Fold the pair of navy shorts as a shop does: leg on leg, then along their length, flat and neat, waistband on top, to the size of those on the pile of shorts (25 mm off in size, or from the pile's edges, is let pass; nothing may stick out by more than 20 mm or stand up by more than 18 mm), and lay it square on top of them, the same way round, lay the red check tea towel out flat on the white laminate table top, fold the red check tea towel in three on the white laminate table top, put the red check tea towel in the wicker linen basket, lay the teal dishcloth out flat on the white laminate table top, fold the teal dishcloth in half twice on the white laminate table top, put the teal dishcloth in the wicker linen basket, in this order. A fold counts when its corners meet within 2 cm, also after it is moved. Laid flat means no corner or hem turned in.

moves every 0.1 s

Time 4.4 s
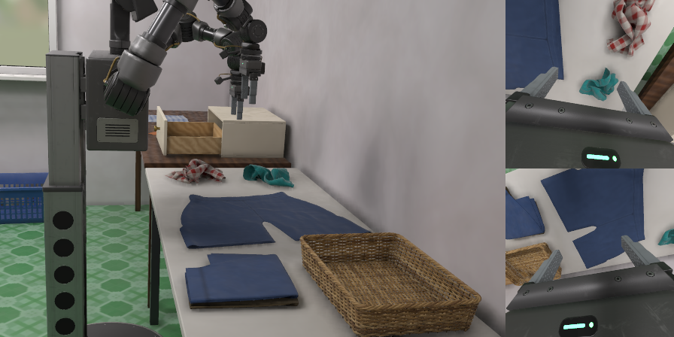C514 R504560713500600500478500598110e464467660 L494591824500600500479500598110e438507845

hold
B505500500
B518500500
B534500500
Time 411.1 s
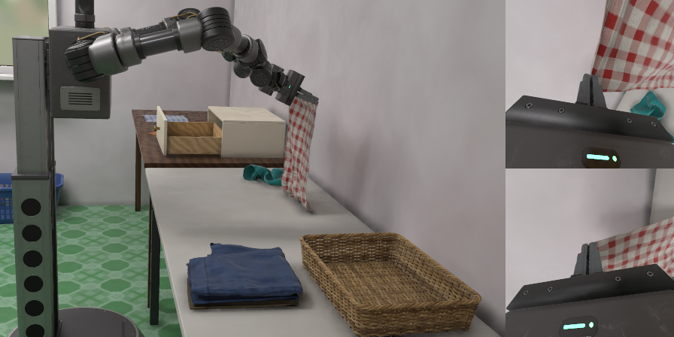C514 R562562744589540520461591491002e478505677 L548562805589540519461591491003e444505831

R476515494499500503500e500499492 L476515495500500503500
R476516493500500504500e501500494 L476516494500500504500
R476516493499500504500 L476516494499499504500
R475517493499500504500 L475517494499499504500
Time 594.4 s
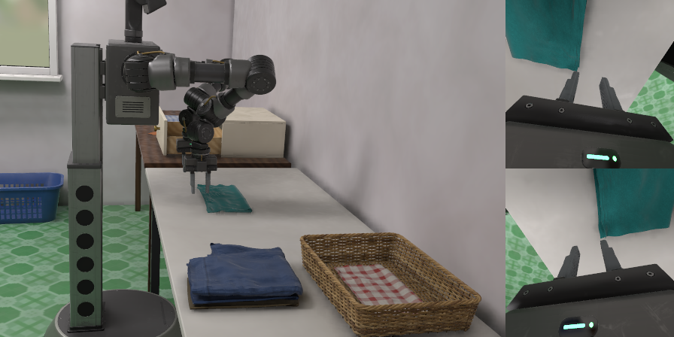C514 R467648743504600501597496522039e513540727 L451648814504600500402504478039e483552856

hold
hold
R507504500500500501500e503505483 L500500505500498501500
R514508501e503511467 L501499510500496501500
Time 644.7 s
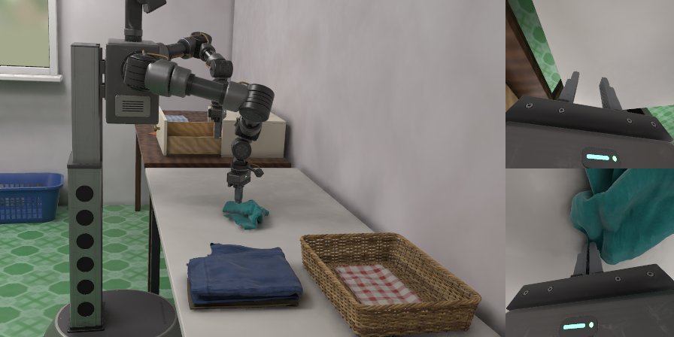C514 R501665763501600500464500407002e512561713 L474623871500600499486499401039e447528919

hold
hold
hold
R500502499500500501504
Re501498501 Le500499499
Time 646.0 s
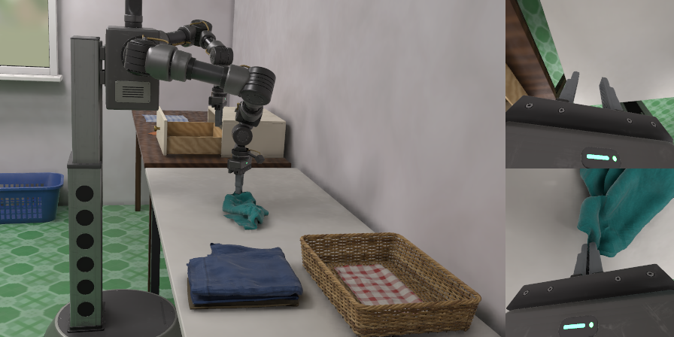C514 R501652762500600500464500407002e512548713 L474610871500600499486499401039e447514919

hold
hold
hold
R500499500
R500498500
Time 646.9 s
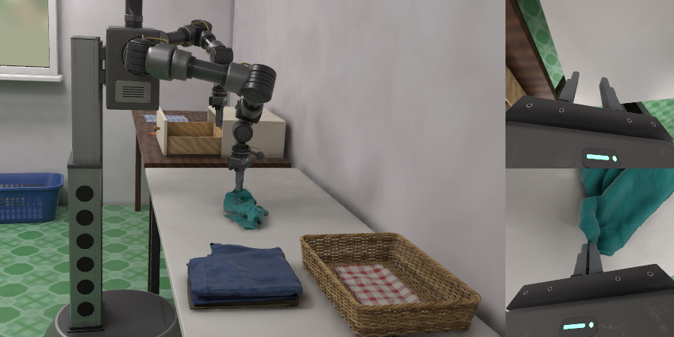C514 R501648762500600500463500407002e512545712 L475610871502600499486499401039e446514919

R501483500500501500500 L504500499499501496500
R501481500 L504500499499502496500
R501480499500501499500 L505500499499502496500
R502478499 L505500498499502496500
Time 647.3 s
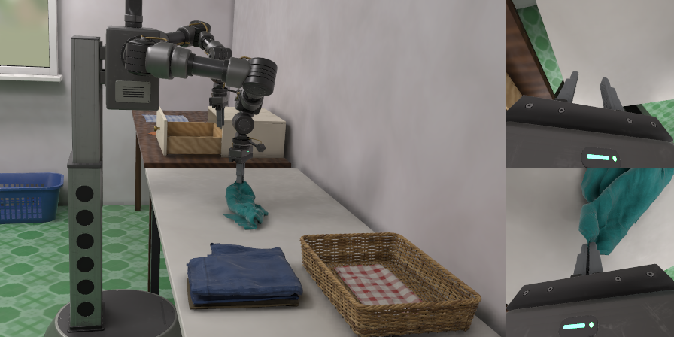C514 R502640762501600500462501408002e513540711 L477610870508600497484499401042e445515920

R502477500500501500500 L505500498499502495500
R502475500500501500500 L505500498499502495503
R502475500500501499500 L505500498499502495500
R503473500e500477497 L505500497499502494504
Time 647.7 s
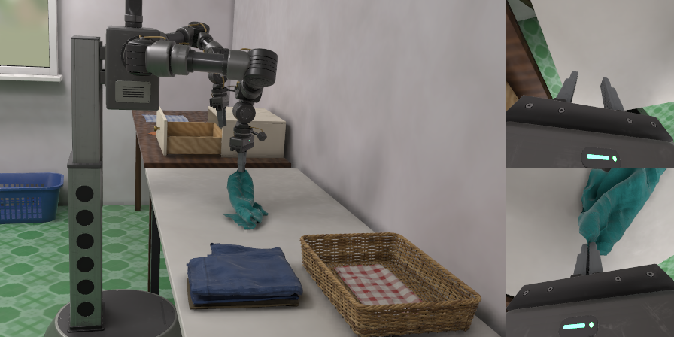C514 R502630762502600501461501408002e513532709 L479610870515599495480498402045e443517922

R503472500500502500500e499475499 L505501497498502494500
R504471500 L505501497498502494500
R504471501500501500500 L506501497498502494500
R504470501500501499500 L506501496498502493503
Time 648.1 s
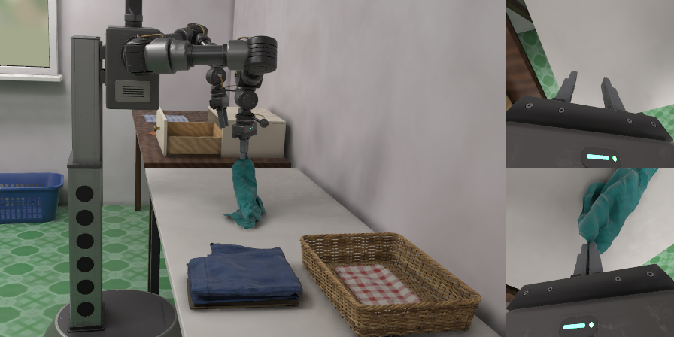C514 R504618762502600501459502409002e512522708 L482610868523597492477497403046e441519924

R504469501500502499500 L506501496498502493500
R504470501 L505501496498502493500
R505469502500502500500e494470499 L505501496497502493500
R506468503500503499500e492463502 L505502496497503493500
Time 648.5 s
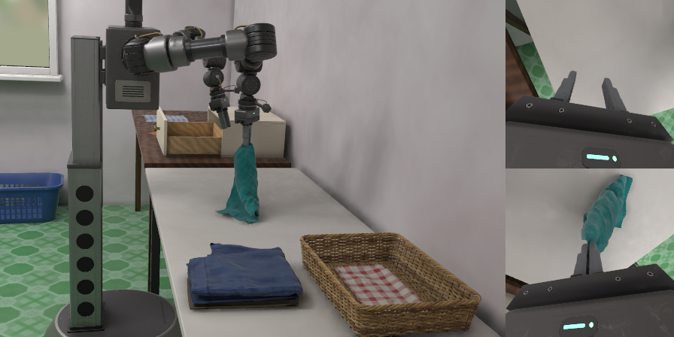C514 R506606762503600501457502410002e511511707 L484611867531594489474497403049e438522926

R506467505500503499500e491465503 L506502496498503493500
R505467508500502499500 L506501495498502493504
R506466510501502499500 L505502494498502493500
R507466512501503499500 L505501494497502493505
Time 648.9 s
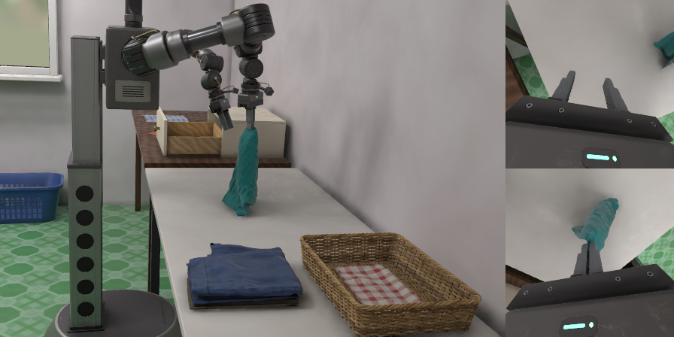C514 R508592765505600501454503411002e507498708 L486612865540590484471496404053e434526928

R508467514500503499500e489471511 L505501494497503493500
R507468516500503499500e487468514 L505501494498503493500
R507468517500503499500e488473513 L505502494498502493500
R508470517501503499500e490480513 L505502494497502493500
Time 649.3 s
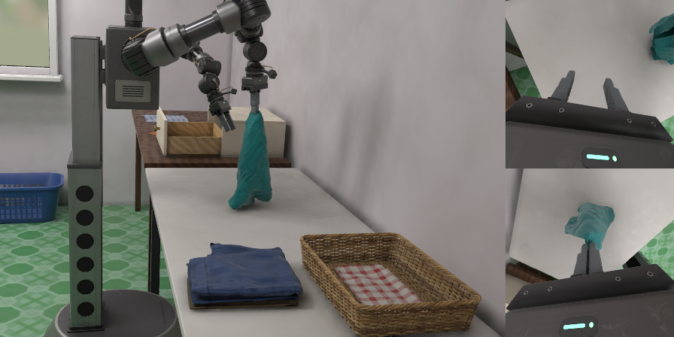C514 R511578771506600501450504414002e502487713 L489612862548585479467496406054e431531930

R509473518501503499500 L505501493498501493503
R508475518501503499500 L505501492498501492500
R508478518500502499500 L505502491498501493500
R508480519500502499500 L505502493498501493500
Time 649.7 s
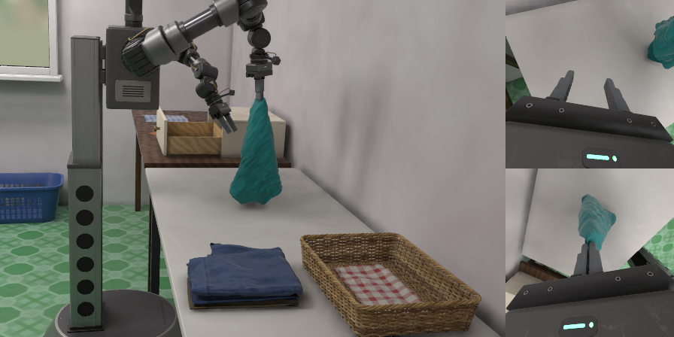C514 R516565780508600502446506416002e499480720 L491613858557578475464497407057e428537932

R508483519500503499500e489485519 L504501492498501493500
R508485518501504499500e487484519 L504501492498501493500
R508486519501503499500e490489519 L504501491498501494500
R508487520501503499500 L504501491498501494500
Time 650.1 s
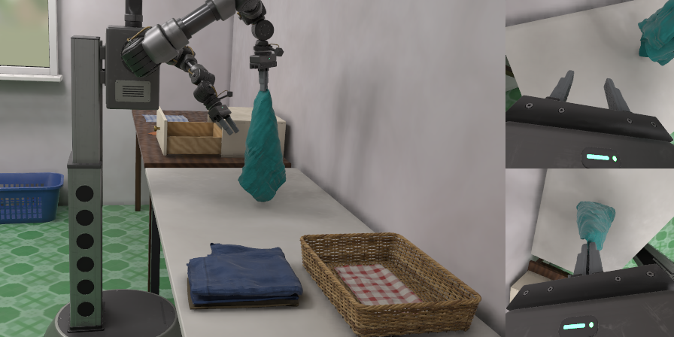C514 R519559788509600502443507418002e495475728 L493614855564572472463498407057e425543932

R508489521501503498500 L505501491499501494500
R508491521501503499500 L504502492499501495500
R508491521500503499500 L504501492498501495500
R507492519500503499500 L503501493498501495503
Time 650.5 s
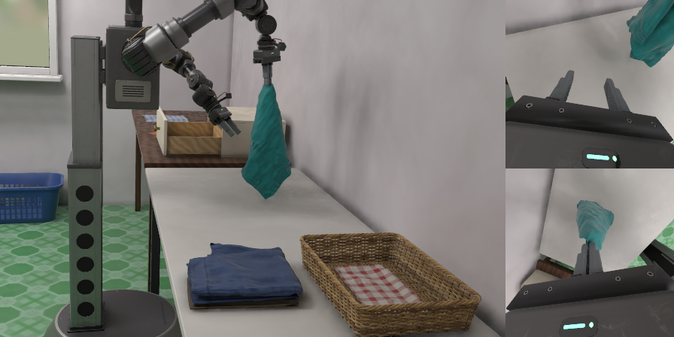C514 R522555796510599503439508421002e492474738 L494614852568567471461499408057e424549932

R506493518 L502501493499500495500
R506495517501502499500 L502500493499500496500
R506496516501502499500 L502500494499501497500
R505497514501502499500 L502500495499501497500
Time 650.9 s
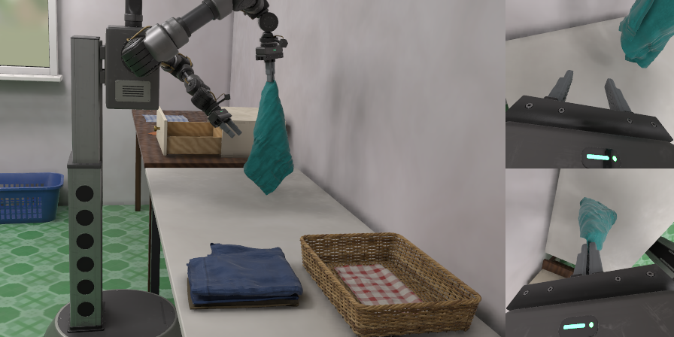C514 R525552803512599502437509423002e490475746 L496615849572562469461499408060e423554931

R504497512 L501501495499500497500
R503498508500501500500 L501501497
R501499504500501500500 L501500498500500499500
hold
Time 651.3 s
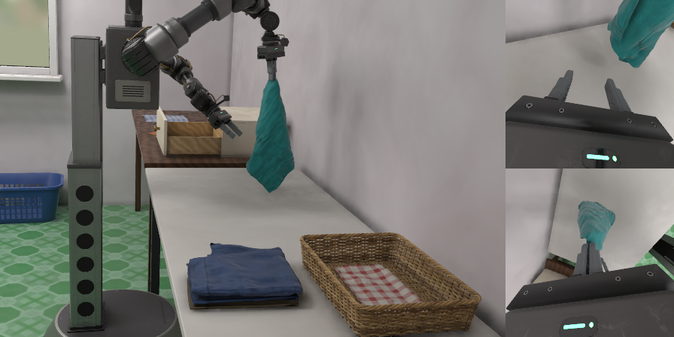C514 R527551808512599503435510424002e489476750 L496615848574559468461500408060e422556930

hold
hold
hold
hold
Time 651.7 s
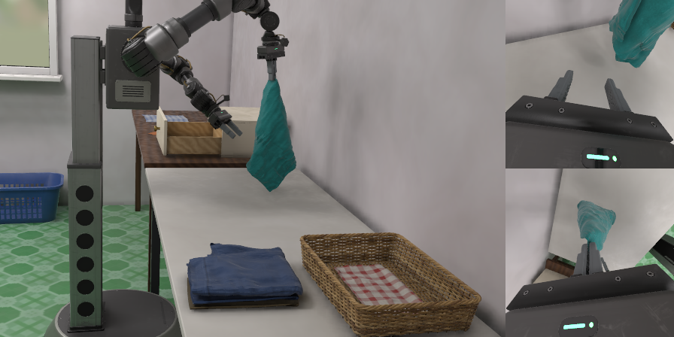C514 R527551808512599503435510424002e489476750 L496615847574559468460500408060e422556930

hold
hold
hold
hold
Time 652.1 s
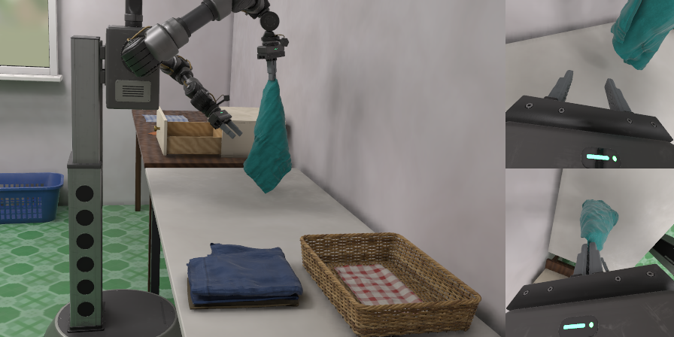C514 R527551808512599503435510424002e489476750 L496615847574559468460500408060e422556930

hold
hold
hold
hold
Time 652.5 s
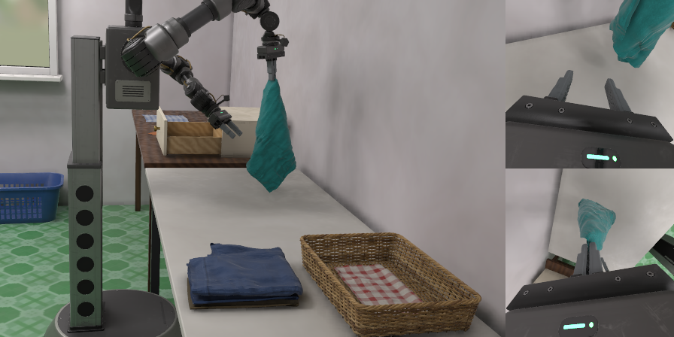C514 R527551808512599503435510424002e489476750 L496615847574559468460500408060e422556930

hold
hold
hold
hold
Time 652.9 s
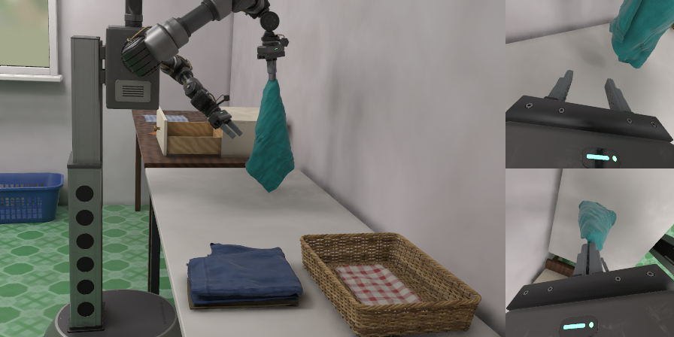C514 R527551808512599503435510424002e489476750 L496615847574559468460500408060e422556930

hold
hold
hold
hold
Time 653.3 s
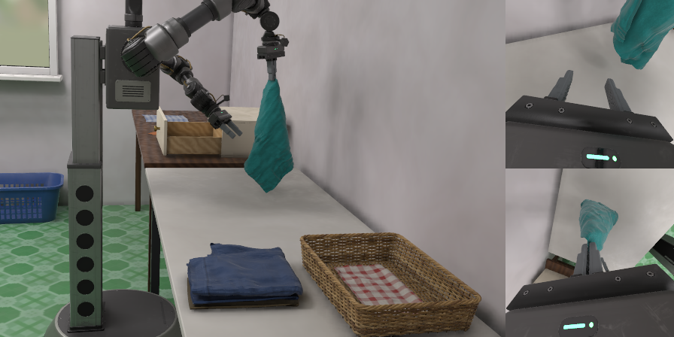C514 R527551808512599503435510424002e489476750 L496615847574559468460500408060e422556930

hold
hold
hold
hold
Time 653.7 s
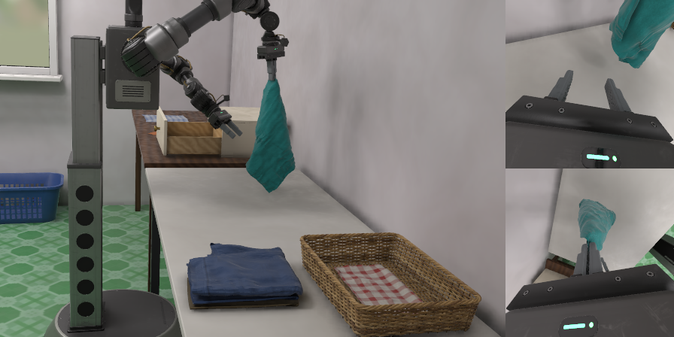C514 R527551808512599503435510424002e489476750 L496615847574559468460500408060e422556930

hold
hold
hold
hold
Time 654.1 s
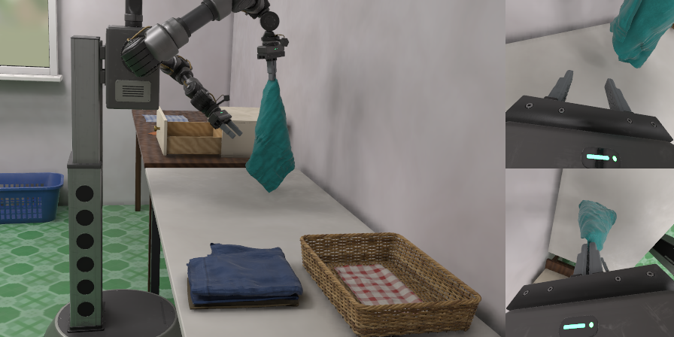C514 R527551808512599503435510424002e489476750 L496615847574559468460500408060e422556930

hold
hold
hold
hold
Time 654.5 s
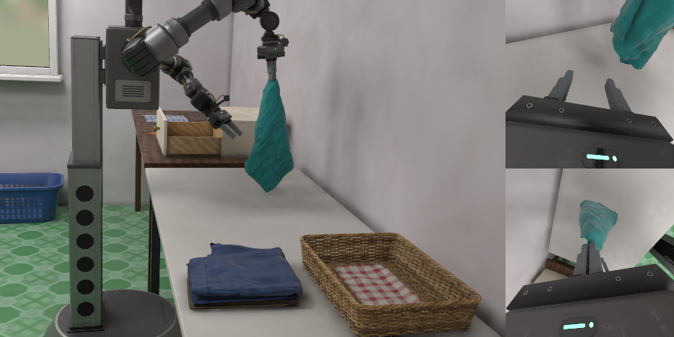C514 R527551808512599503435510424002e489476750 L496615847574559468460500408060e422556930

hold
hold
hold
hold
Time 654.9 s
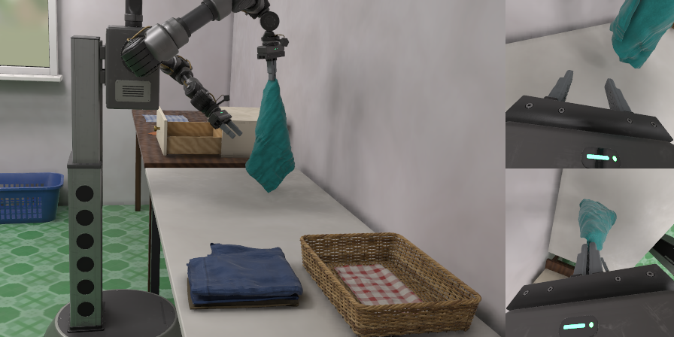C514 R527551808512599503435510424002e489476750 L496615847574559468460500408060e422556930

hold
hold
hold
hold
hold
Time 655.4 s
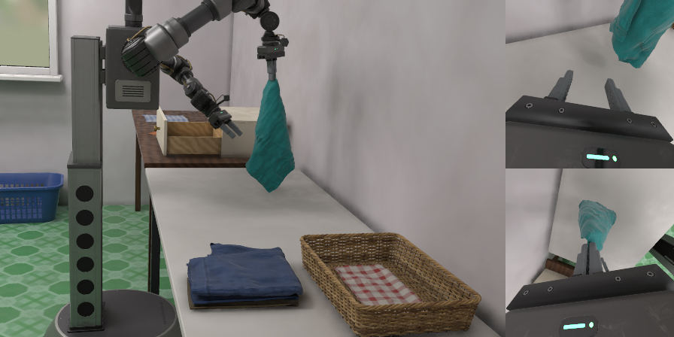C514 R527551808512599503435510424002e489476750 L496615847574559468460500408060e422556930

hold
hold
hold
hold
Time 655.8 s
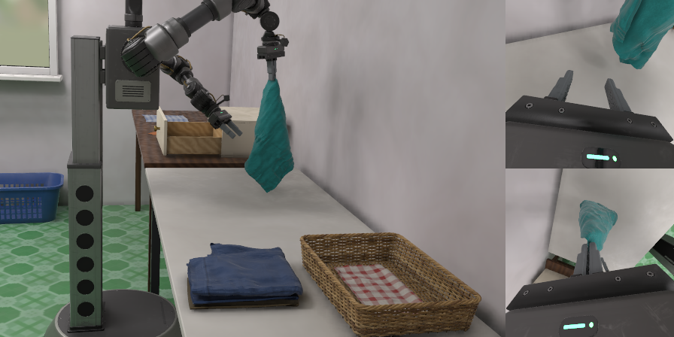C514 R527551808512599503435510424002e489476750 L496615847574559468460500408060e422556930

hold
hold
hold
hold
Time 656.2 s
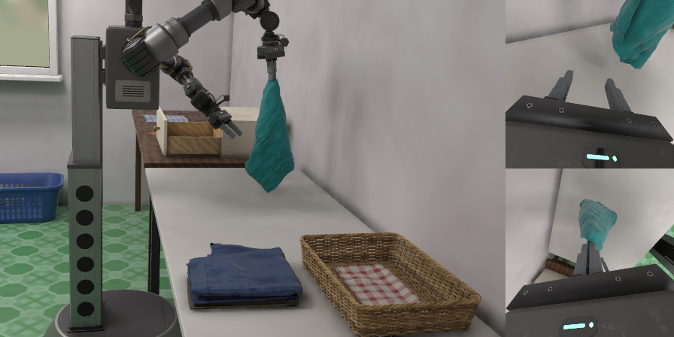C514 R527551808512599503435510424002e489476750 L496615847574559468460500408060e422556930

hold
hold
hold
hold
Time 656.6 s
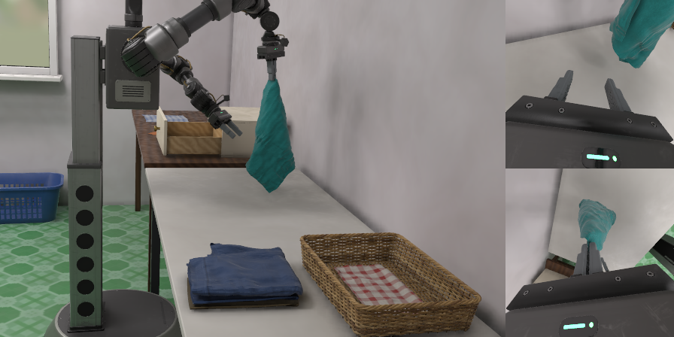C514 R527551808512599503435510424002e489476750 L496615847574559468460500408060e422556930

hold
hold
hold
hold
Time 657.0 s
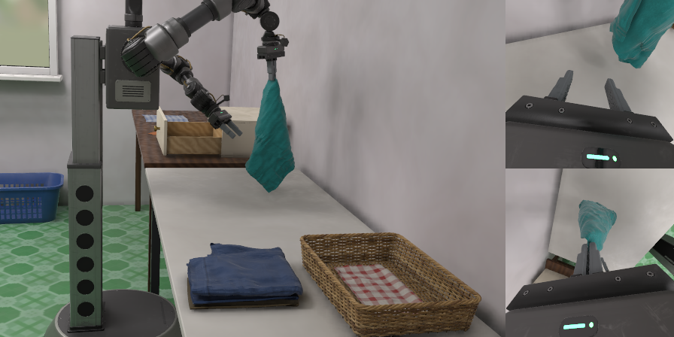C514 R527551808512599503435510424002e489476750 L496615847574559468460500408060e422556930

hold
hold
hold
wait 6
R500499500500501500500
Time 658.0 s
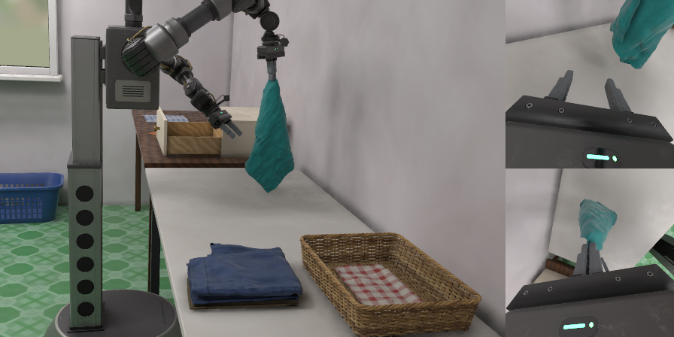C514 R527551808512599503435510424002e489476750 L496615847574559468460500408060e422556930

L501500499500501499500
R500500500500502500500 L503499497
R500500500500503500500 L504499497499500499497
R500500499500504500500 L505499496499500499500
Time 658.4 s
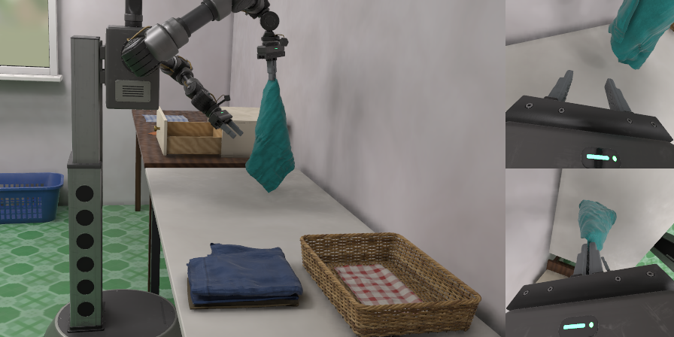C514 R527551808512599502433510426002e489476751 L497615847575558467460500408060e423557930

R500500499500504500500 L505499495499501499500
R500500500500505500500e497498503 L506499494499502498500
R500500500500506500500e495497504 L507499494
R499499500500506500500 L507499494499501498500e508500497
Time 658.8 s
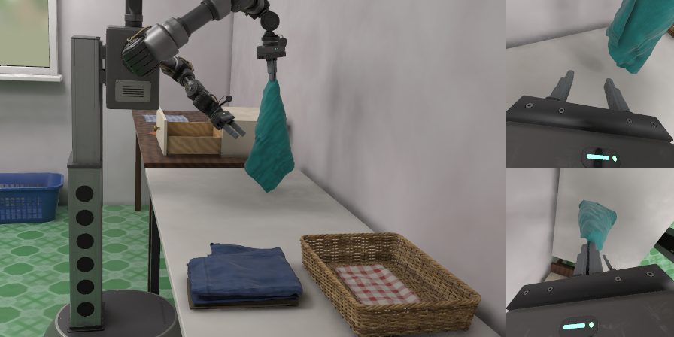C514 R527551808512599501428510431002e488476752 L500615844575556465458499409057e425558929

R500499500500506500500 L508498493499501497496e508502496
R500499500500507500500 L509498493499501497500e506504496
R500500499500508500500 L509498492499502498500e506504496
R500500499500508500500 L509498492499502498500
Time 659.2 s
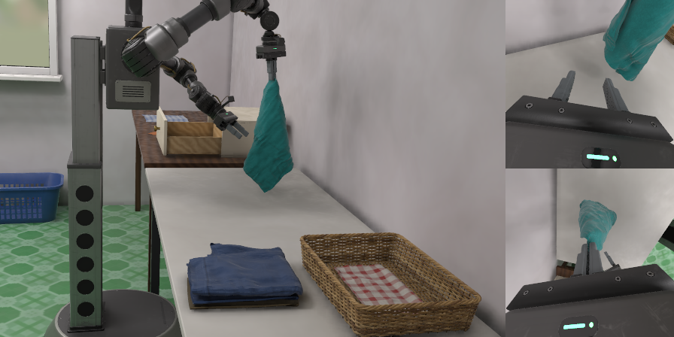C514 R527551808512599500422510438002e488476753 L503614842576553463457500410053e428559927

R500500500500507500500 L510498492499502497496
R500500500500507500500e497499504 L510498492499502497500
R500500500500508500500 L510498492498501497500
R499500500500508500500 L510497492498501497500
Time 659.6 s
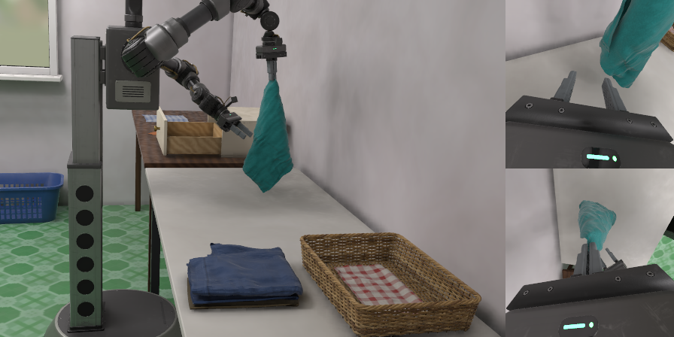C514 R527551808512599499415510448002e487476754 L508613838578549460454500411049e431561925

R499499500500508500500e497498503 L510497491499502498496
R500499500500508500500 L510498492499502498500
R500500499500508500500 L510498492499502497500
R500500499500508500500 L509498492499501497500
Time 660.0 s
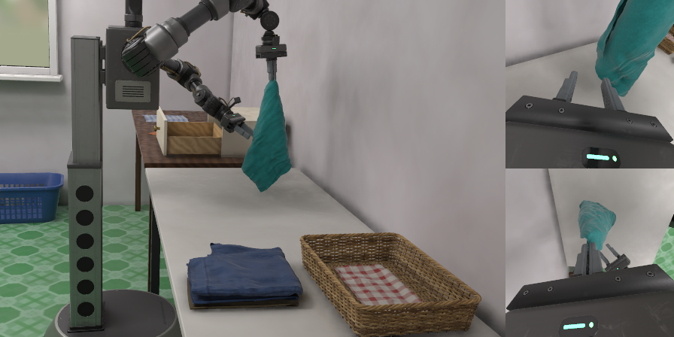C514 R527551808512599497409509459002e486476755 L512612834578545457452500412045e434563923

R500500500500507500500e497499503 L509498492499501498497
R500500500500507500500 L508499493499502498500
R499499500500507499500 L508498493499502497500
R499500500500506500500 L507498494499501498500
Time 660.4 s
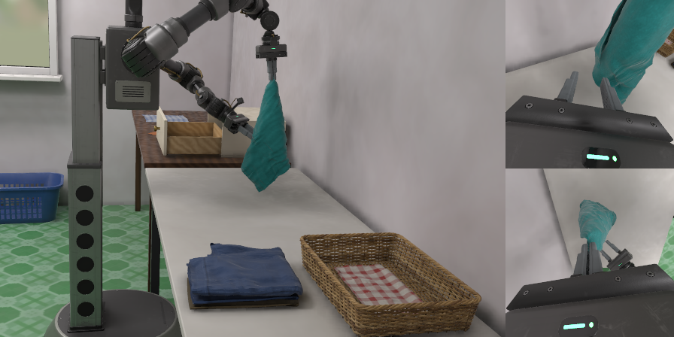C514 R527551808512599496406510469002e486476756 L516612831579542454450500414042e436565921

R500500500500506500500e497499503 L507498494498501498497
R500500500500505500500 L507499495
R500499500500504500500 L506499495499501498500
R500500500500504500500 L505498495
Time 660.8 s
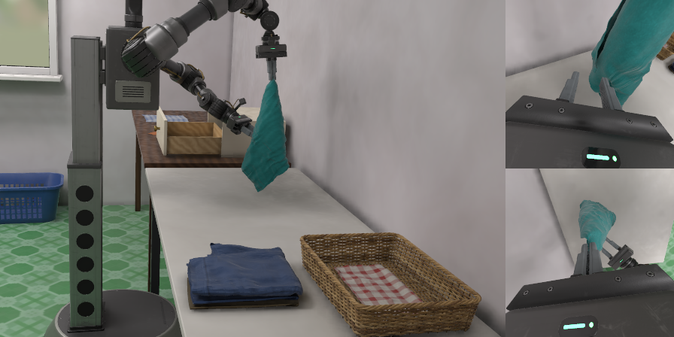C514 R527551808511599495403510476002e485476758 L519611829579539452449500414039e438566919

R500500499500504500500 L504499497
L503499498500500499500
R500500500500502500500 L502499498
hold
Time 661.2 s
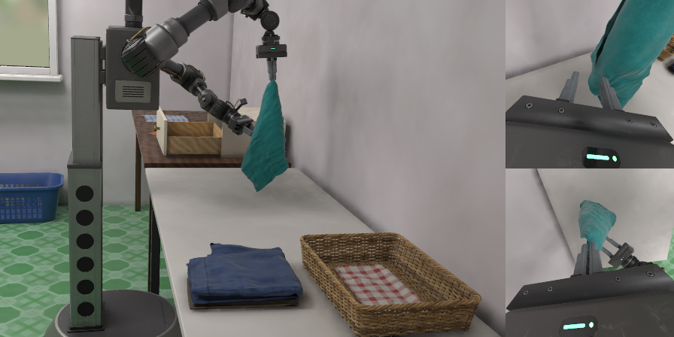C514 R527551808511599495403510479002e485476758 L520611828579538452448500414039e439567918

hold
hold
hold
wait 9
L502501498
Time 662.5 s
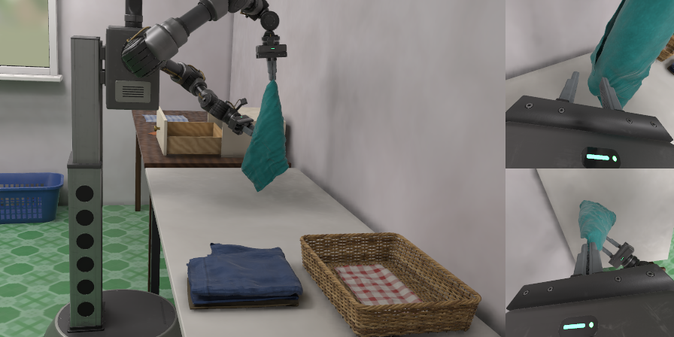C514 R527551808511599495402510480002e485476758 L520611828579538452448500414039e439567918

L504503495
L507504493
L508504493
L509504492
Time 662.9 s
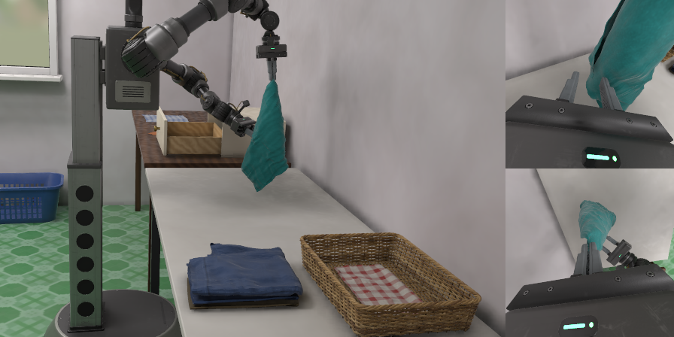C514 R527551808511599495402510480002e485476758 L523612825579538452448500414039e441568915

L509505491
L509505492e510501491
L508504492
L507503494
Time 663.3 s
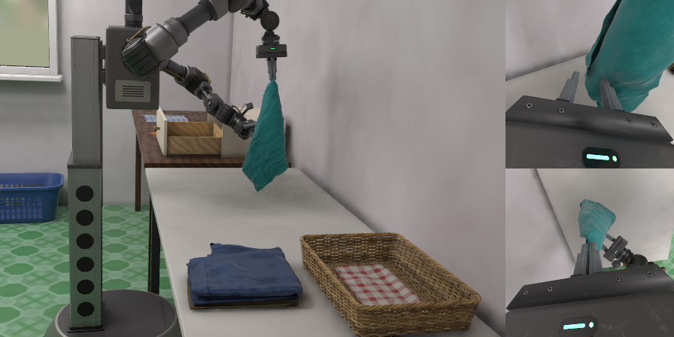C514 R527551808511599495402510480002e485476758 L527614821579538452448500414039e445569911

L505503495
L503502497
R499499500
hold
hold
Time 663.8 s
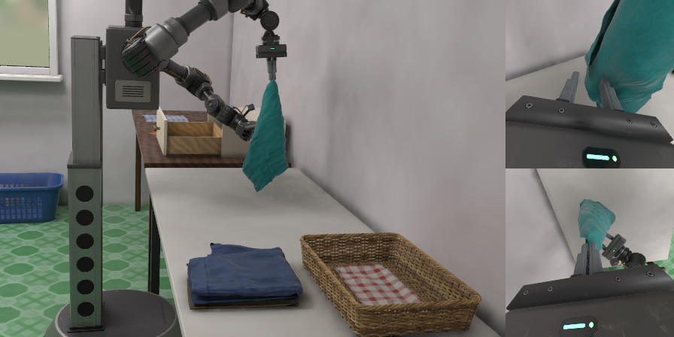C514 R527551808511599495402510480002e485476758 L528615820579538452448500414039e447570910

hold
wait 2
L499497503
L499495506
L499493507
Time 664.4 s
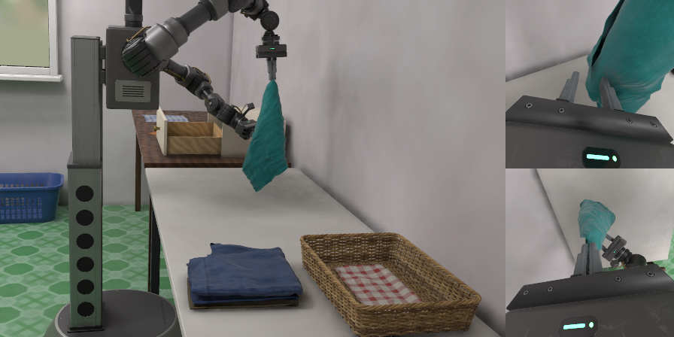C514 R527551808511599495402510480002e485476758 L528614822579538452448500414039e446569911

L499492506
L500491503
L501491501
L503490500
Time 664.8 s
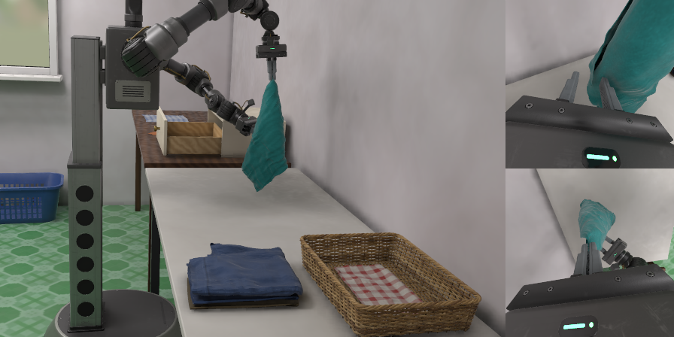C514 R527551808511599495402510480002e485476758 L528610823579538452448500414039e446566913

L504489499
L505492498
L506497497
L507500497
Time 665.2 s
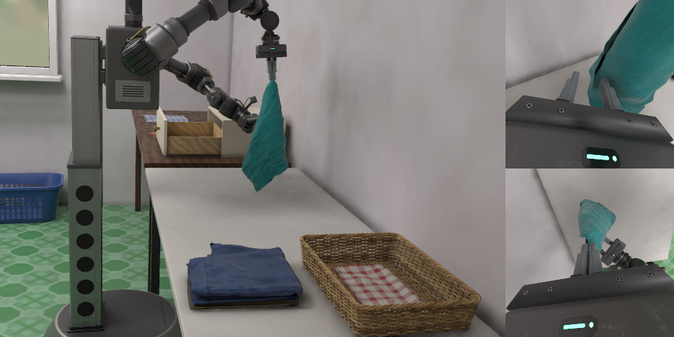C514 R527551808511599495402510480002e485476758 L530608822579538452448500414039e447564912

L507501495
L508503495
L507504495
L504502497
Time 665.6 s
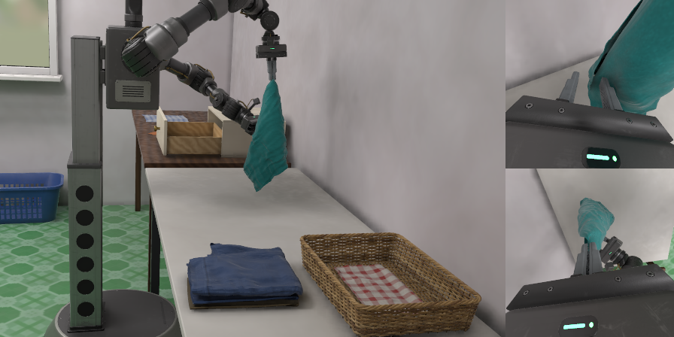C514 R527551808511599495402510480002e485476758 L533609820579538452448500414039e450565910

hold
hold
hold
hold
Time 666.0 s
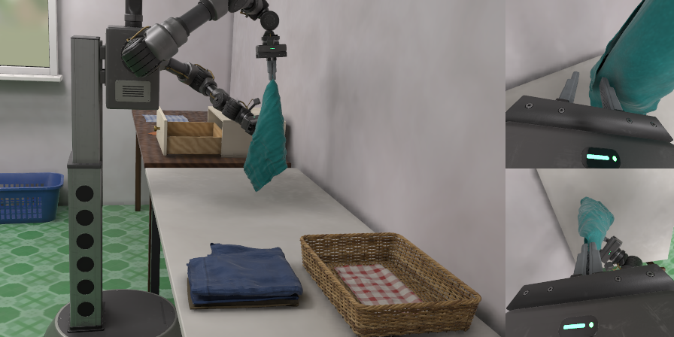C514 R527551808511599495402510480002e485476758 L533609820579538452448500414039e450565909

hold
hold
hold
hold
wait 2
